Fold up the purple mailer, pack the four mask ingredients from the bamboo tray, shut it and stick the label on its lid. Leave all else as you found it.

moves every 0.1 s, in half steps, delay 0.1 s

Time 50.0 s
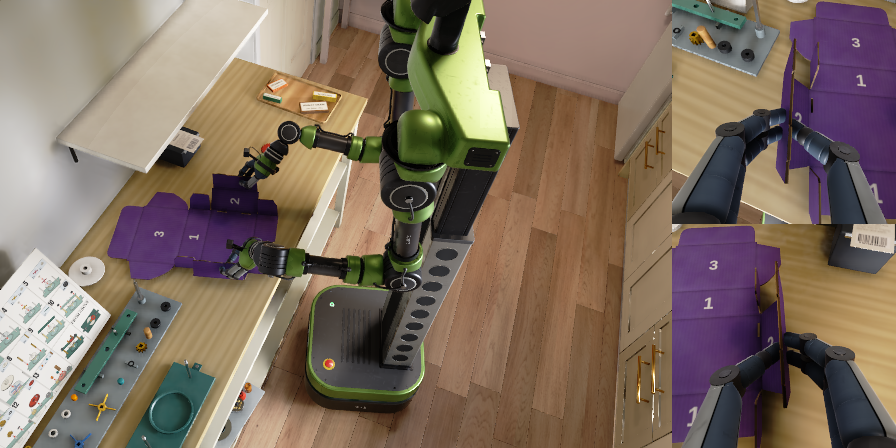C554 R454865555437577510503490599000t500493644i512506646m488507646e576824563 L451866474436577495503509600000t500508644i512496645m488494646e572824453

R500488450542500500500 L504486550458500504500i500523486m500526485
R500490450544500500500 L504490552456500504500
R500494450544500500500 L504492552456500502500
R500496448544500498500 L504494552456500502500
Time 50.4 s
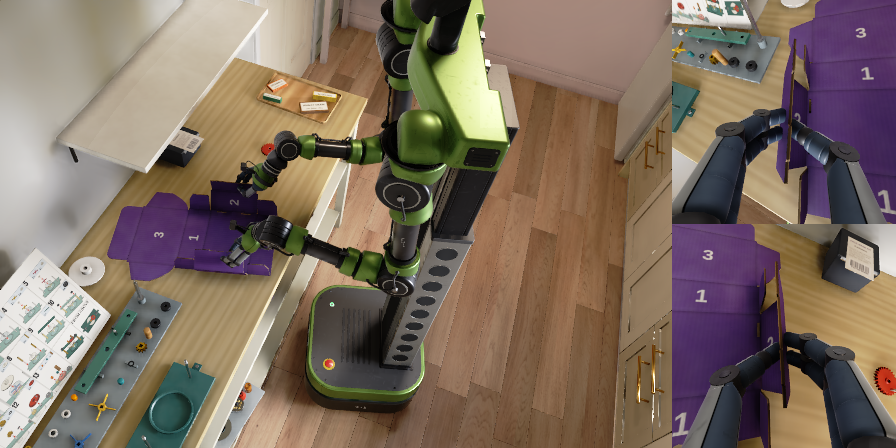C554 R454864549437573526503469595000t500493644i512506646m488507646e575824566 L451864481435573479503531595000t500508644i512495645m488494646e570824450

R501498466528500499500
R502498496502500500500 L502498504498500500500
R503498526476500501500 L501498474522500499500
R506500542462500501500 L502500456538500499500
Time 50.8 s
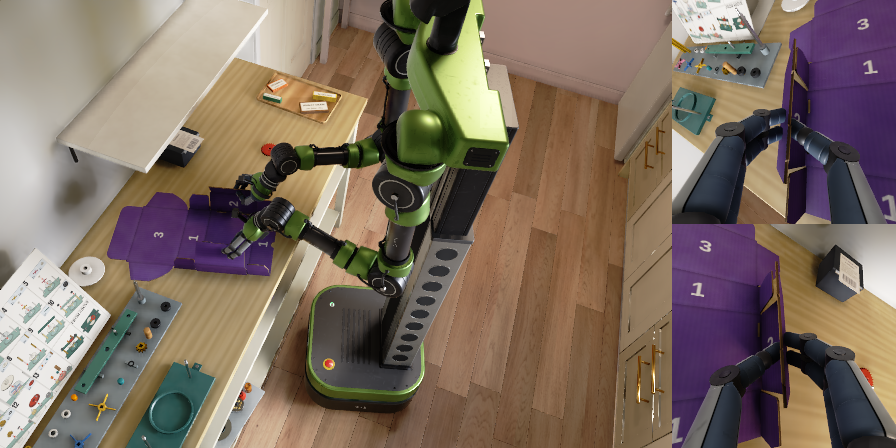C554 R454864544437569536503457590000t500493644i512506646m488507646e571825567 L451864485435569469503543590000t500508644i512495645m488494646e565825450

R506502548456498502500 L502502450544500498500
R504506550454500502500 L500504450546500498500
R502510550454500502500 L498508450546500498500
R502512550454500502500 L498510452546500500500
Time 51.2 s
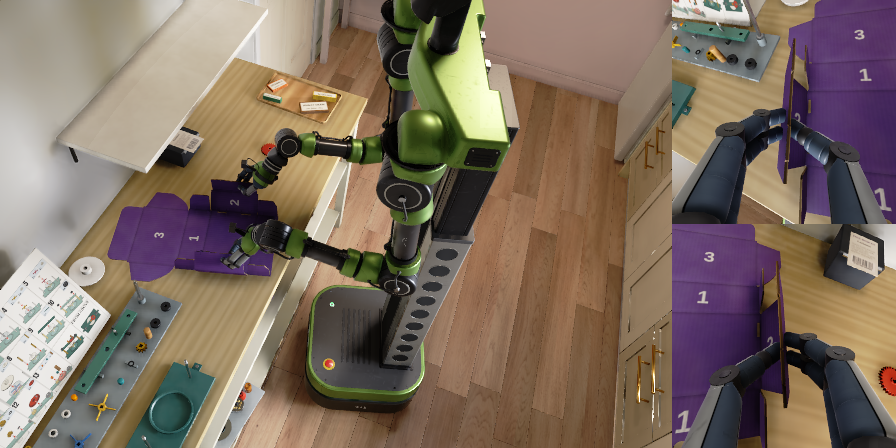C554 R454864552437575518503479598000t500493644i512506646m488507645e576824565 L451864478436575487503520598000t500508644i512495645m488494646e571824451

R504516548456500504500 L500514452544500500500
R506518546456502504500 L500518454544502500500
R507516538462502503500 L501516462538502499500
L501510476
